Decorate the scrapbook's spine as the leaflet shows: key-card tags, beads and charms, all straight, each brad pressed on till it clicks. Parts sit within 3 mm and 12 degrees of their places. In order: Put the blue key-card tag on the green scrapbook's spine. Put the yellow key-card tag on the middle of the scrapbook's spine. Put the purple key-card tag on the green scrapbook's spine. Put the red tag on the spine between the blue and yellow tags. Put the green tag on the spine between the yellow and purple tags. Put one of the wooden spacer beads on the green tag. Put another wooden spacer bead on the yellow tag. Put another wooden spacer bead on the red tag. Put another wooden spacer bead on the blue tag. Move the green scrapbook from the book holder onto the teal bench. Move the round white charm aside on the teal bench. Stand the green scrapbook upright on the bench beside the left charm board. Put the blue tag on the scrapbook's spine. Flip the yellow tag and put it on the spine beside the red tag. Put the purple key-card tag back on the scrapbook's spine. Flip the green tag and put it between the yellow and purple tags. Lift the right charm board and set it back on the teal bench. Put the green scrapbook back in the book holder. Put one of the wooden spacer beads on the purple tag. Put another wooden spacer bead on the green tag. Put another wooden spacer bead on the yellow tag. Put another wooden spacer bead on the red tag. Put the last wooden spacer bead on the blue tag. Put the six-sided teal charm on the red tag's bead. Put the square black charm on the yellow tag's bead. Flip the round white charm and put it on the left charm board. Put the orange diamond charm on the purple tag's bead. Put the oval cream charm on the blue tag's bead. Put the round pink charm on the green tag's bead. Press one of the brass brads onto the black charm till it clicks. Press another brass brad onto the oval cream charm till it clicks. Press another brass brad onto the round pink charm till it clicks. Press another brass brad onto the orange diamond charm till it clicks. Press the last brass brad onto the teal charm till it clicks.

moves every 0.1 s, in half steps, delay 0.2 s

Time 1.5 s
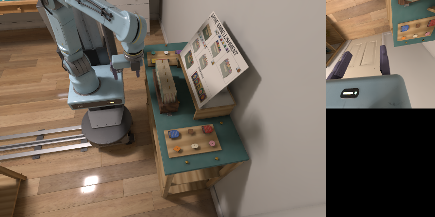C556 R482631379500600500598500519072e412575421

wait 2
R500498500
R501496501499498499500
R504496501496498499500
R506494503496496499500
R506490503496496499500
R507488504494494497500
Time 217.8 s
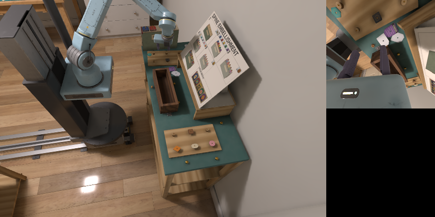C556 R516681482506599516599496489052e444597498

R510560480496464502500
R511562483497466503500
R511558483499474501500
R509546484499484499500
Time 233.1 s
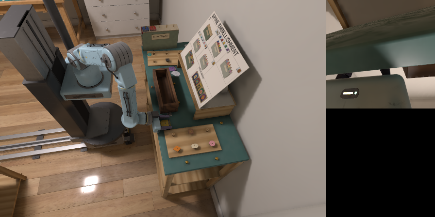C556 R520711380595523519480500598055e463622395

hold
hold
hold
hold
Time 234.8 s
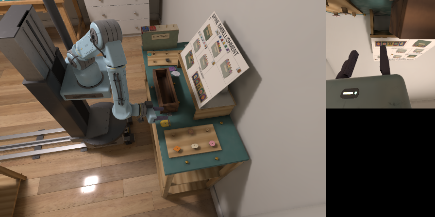C556 R511691380591532525466526590055e454604405

R490492499468482503500
R490492499468482503500
R490494499466484504500
R491494498466484504500
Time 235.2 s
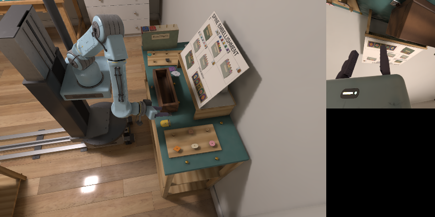C556 R509690380587541528453546576055e455602410

R491492498469482504500
R491492498469482504500
R490492499468482503500
R490494499468482503500
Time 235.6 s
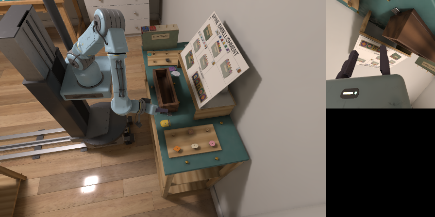C556 R507688379581551528443560556055e456600416

R490492496468482503500
R491492498468484503500e507494531
R491492498468484503500
R491494498466482504500
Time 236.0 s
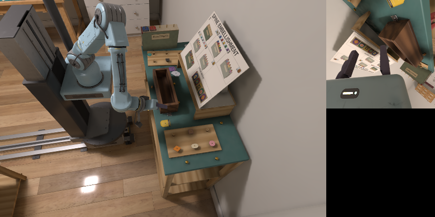C556 R504686379577559525436570531055e456598421

R490494496469482504500
R493494496469480504500
R494498495470478503497
R497500494472478504500
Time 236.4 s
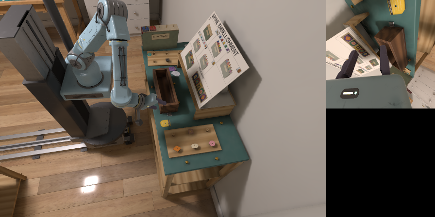C556 R502685378572567519431573504055e457596427

R498504493473476503500
R500508494475474504500
R501510493478472504500
R504512493478470504500e523518502
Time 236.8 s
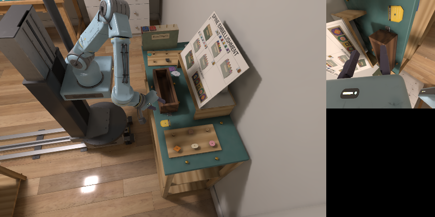C556 R502685377567572517432569476052e459597431

R504514490478470504500e526522502
R505514491480470504500
R505514491480470504500
R504516490479470505500
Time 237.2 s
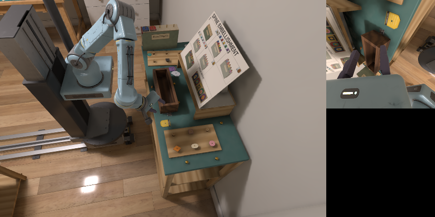C556 R503688375561577518438561450052e463601431

R505516491479470505500
R505514491480470504500
R504514490480470504500
R504516490479470505500
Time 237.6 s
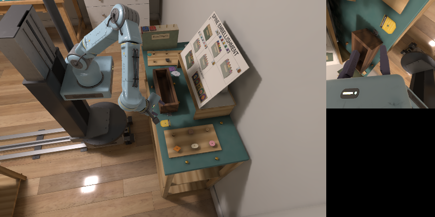C556 R504691373554582519451549428052e467605431

R504516490480472504500
R503508494489482501500
hold
hold
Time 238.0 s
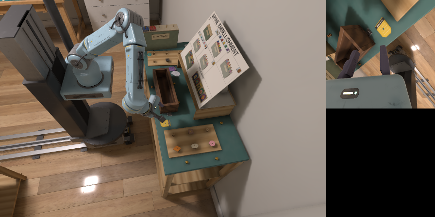C556 R504694371548586518466537413052e471609431

R503506497492488503500
R505512491482476505500e520522510
R507516490479470505500e523526510
R505514488480470504500e520524508
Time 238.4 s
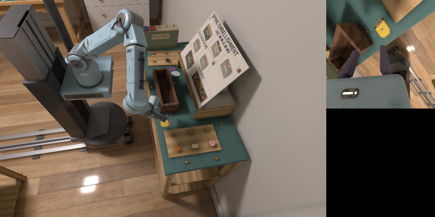C556 R505695370545588517473532409052e472610431

R504514487479470502500
R505514488478468504500
R507514490479470505500
R507516490480472504500
